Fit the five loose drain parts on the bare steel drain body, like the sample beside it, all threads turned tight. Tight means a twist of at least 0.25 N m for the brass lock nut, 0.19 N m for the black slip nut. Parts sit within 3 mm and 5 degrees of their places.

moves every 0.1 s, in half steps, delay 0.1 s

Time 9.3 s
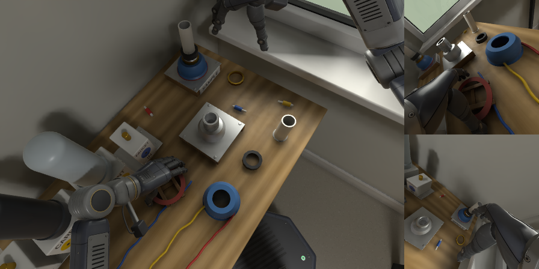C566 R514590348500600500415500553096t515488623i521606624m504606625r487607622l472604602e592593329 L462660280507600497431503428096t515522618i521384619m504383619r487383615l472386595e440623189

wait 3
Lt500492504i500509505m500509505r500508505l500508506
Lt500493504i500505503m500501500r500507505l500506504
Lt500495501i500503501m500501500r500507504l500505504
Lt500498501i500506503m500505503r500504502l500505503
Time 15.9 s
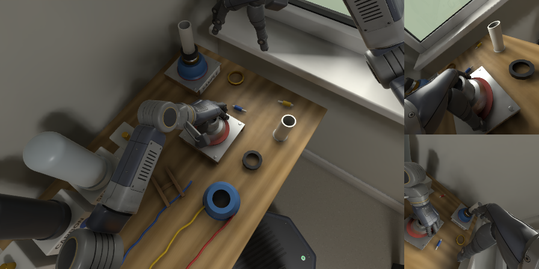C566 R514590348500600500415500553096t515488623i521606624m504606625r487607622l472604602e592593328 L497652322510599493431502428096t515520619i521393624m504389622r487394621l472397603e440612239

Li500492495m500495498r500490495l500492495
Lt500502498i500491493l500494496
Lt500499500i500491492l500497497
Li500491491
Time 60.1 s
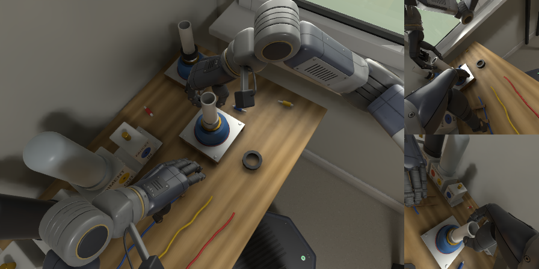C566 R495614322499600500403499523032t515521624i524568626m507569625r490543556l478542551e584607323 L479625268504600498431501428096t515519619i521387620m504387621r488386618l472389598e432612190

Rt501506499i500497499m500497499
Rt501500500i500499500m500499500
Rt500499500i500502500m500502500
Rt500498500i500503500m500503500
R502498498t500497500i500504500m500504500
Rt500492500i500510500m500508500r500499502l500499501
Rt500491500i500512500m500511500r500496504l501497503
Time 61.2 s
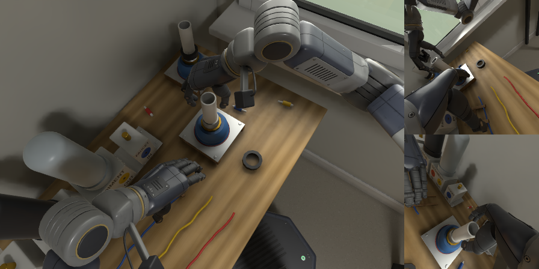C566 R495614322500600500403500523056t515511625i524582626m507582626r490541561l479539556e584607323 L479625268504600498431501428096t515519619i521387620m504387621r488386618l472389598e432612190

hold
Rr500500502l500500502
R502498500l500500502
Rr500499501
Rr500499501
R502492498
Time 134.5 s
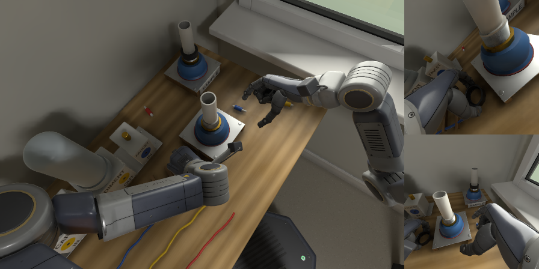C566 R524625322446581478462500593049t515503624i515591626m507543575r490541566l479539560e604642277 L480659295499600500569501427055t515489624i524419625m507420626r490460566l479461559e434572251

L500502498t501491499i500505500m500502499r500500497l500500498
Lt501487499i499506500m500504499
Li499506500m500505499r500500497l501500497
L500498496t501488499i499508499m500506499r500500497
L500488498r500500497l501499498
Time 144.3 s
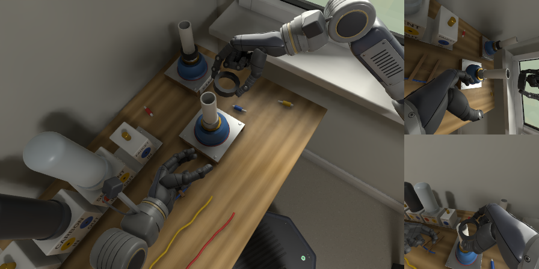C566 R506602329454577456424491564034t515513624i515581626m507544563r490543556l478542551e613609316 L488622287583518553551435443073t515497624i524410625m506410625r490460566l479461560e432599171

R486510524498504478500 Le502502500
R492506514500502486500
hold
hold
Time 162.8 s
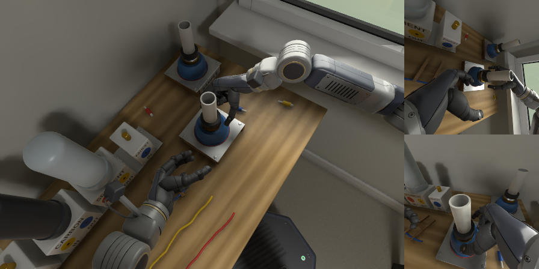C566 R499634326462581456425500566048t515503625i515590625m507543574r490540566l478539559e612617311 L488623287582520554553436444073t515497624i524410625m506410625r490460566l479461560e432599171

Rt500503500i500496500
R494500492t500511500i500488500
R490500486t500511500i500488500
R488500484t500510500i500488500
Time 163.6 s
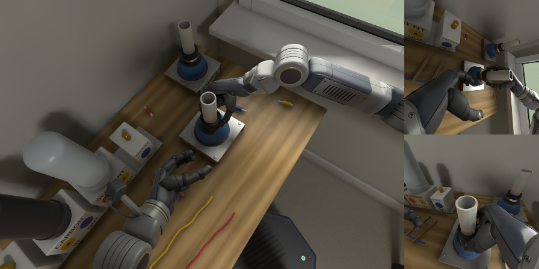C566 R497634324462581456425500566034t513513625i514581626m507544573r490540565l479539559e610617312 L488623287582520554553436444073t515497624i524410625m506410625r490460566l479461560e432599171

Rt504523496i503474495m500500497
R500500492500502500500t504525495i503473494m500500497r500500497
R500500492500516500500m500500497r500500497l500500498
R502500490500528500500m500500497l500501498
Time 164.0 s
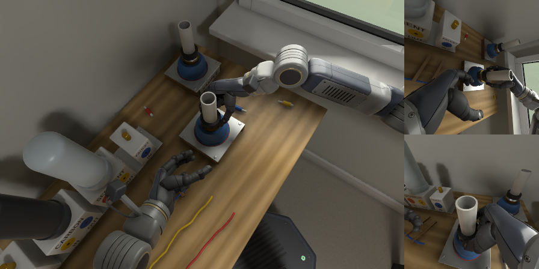C566 R497634324461582458426500568033t513514624i514579625m507544570r490540562l479539556e610617312 L488623287582520554553436444073t515497624i524410625m506410625r490460566l479461560e432599171

R502500490500536500500t506525495m500500497r500500497l500501498
R502500490500536500500e496522482
R500500492500522500500t508525496m500500497r500501497l500501498
hold
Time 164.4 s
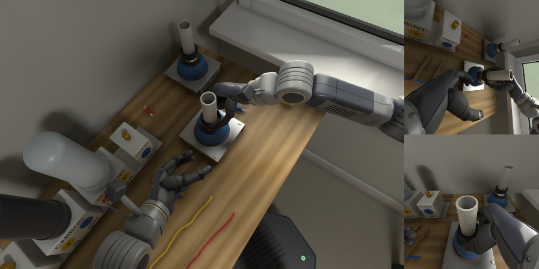C566 R497634323452582468445500584033t512514624i515579625m507544566r491540558l479541553e610621308 L488623287582520554553436444073t515497624i524410625m506410625r490460566l479461560e432599171

R498498494500502502500
Rm500501498r499501499l500501498
hold
R498500492500502500500
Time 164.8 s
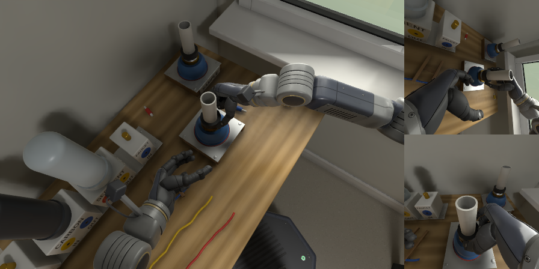C566 R497634323451581469446500584033t512514624i515579625m507544563r490541557l478542551e610622307 L488623287582520554553436444073t515497624i524410625m506410625r490460566l479461560e432599171

R498500492500512500500t508525496i503474495r500502499
R500500490500524500500
R500500490500528500500
R498500490500530500500
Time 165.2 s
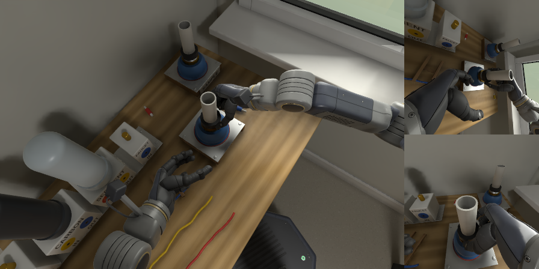C566 R497634323448582475457500590033t512514624i515580626m507545563r490543556l478542551e607625305 L488623287582520554553436444073t515497624i524410625m506410625r490460566l479461560e432599171

R498500490500530502500t510525496i502474494
R498500492500528502500e478516490
R498500492500520500500
Rt514524496
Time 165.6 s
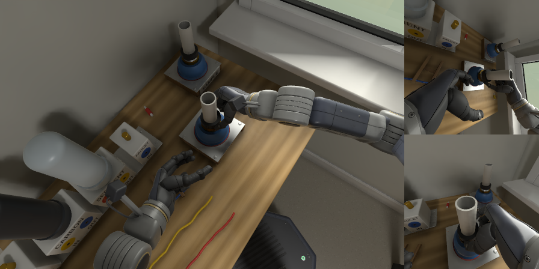C566 R497634323444582485474500596032t509515624i516580626m507545563r490543556l478542551e604628303 L488623287582520554553436444073t515497624i524410625m506410625r490460566l479461560e432599171

hold
Rt516524496
R496500494500504502500
R496500494500512502500
R496500492500522502500t517524496i501474494
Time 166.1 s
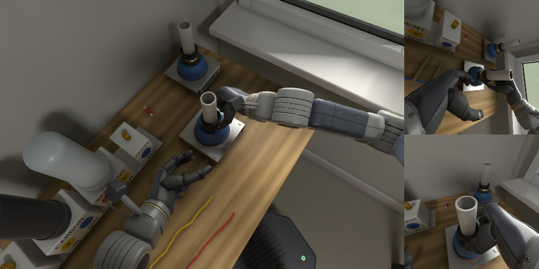C566 R497634323444581486476500597032t509515624i516579626m507545563r490543556l478542551e603629303 L488623287582520554553436444073t515497624i524410625m506410625r490460566l479461560e432599171

R496500492500526500500
R496500492500526500500t519525495
R496500492500518502500
hold
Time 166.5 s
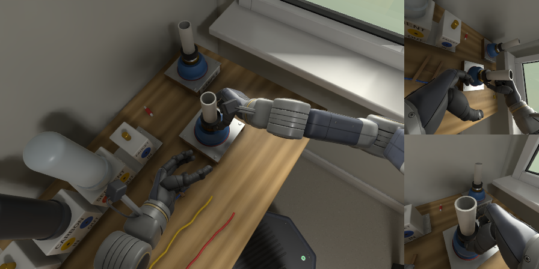C566 R498634323442582494490500599031t509515624i514579625m507545563r490543556l478542551e599631302 L488623287582520554553436444073t515497624i524410625m506410625r490460566l479461560e432599171

Rt507523496i504474494
R490500494
Rt505517498i503481497
Rt504506500i501493500
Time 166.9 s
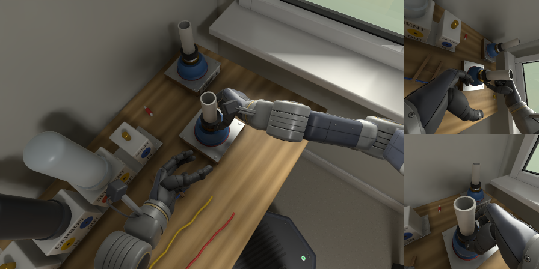C566 R498634323442581495491500600031t507516623i514579625m507545563r490543556l478542551e598631302 L488623287582520554553436444073t515497624i524410625m506410625r490460566l479461560e432599171

Rt502499500i499501500
Rt503498500i500502500
Rt503497501i500503500
Rt502496501i500503500
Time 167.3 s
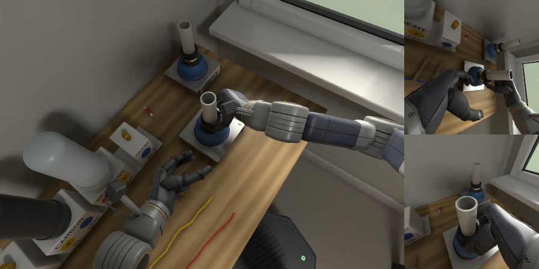C566 R497634322442581495492500600036t508512623i514583625m507545563r490543556l478542551e598631302 L488623287582520554553436444073t515497624i524410625m506410625r490460566l479461560e432599171

Rt504489501i501509500m500499505r500498504l500498504
Rt505491501i501509500m500498507r500499503l500499503
Rt505494500i501505500m500498507r500498507l501498506
Rt503499500m500500506r500500504l500499503
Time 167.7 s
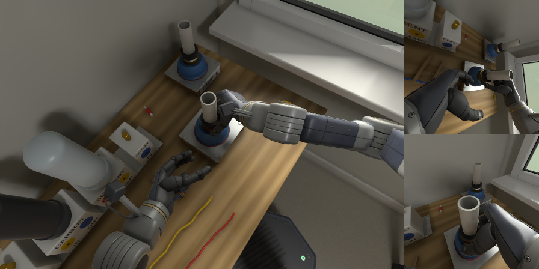C566 R496634322442581495492500600049t513503625i514592626m507543570r490541560l478540554e598631302 L488623287582520554553436444073t515497624i524410625m506410625r490460566l479461560e432599171

Rr500500504l500500503
R502498500m500501503r500500502l500500502
Rr500500502
hold
R504496498r500499501l501500501
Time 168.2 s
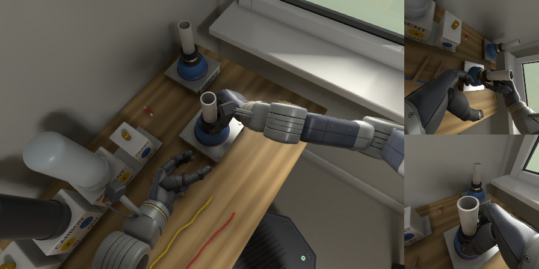C566 R496634322442581495492500600049t514503624i514591626m507543574r490541564l478540558e598631302 L488623287582520554553436444073t515497624i524410625m506410625r490460566l479461560e432599171

R512494500r500499501
R524492502r500499501
R544486501l500499501e536500489
R564480499e550500481
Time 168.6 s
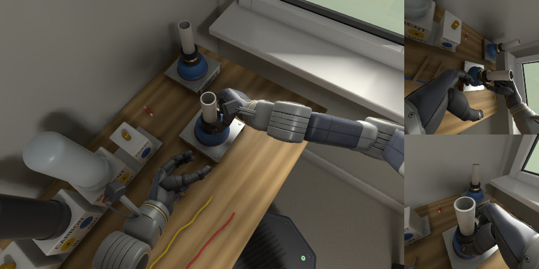C566 R500633323442581495492500600049t514503624i514591626m507543574r490540566l479540559e602631300 L488623287582520554553436444073t515497624i524410625m506410625r490460566l479461560e432599171

R576478493e558502469
R580478483t501500500e559504461
R576478477e555502457
R568480475e549500459
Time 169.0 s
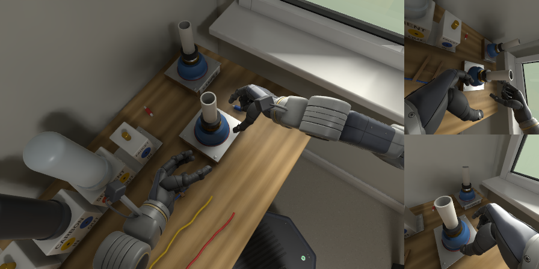C566 R516628320441581495492500600049t515503624i514591626m507543574r490540566l479539560e614632291 L488623287582520554553436444073t515497624i524410625m506410625r490460566l479461560e432599171

R550484479e536498469
R530490486
R514496492
hold
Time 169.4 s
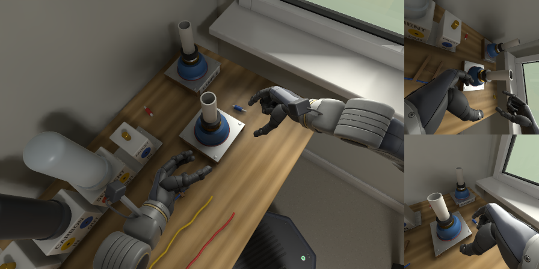C566 R525625316442581495492500600049t515503624i514591626m507543574r490540566l479539560e620632286 L488623287582520554553436444073t515497624i524410625m506410625r490460566l479461560e432599171

hold
hold
hold
hold
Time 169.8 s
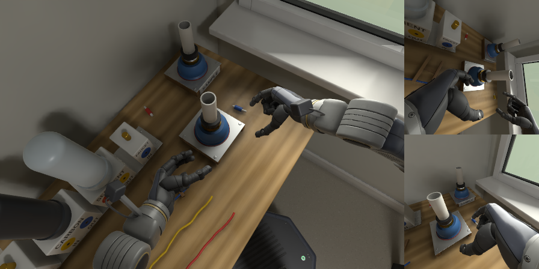C566 R525625316442581495492500600049t515503624i514591626m507543574r490540566l479539560e620632286 L488623287582520554553436444073t515497624i524410625m506410625r490460566l479461560e432599171

hold
hold
hold
hold
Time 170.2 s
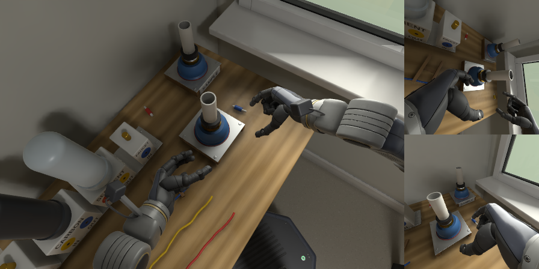C566 R525625316442581495492500600049t515503624i514591626m507543574r490540566l479539560e620632286 L488623287582520554553436444073t515497624i524410625m506410625r490460566l479461560e432599171

done
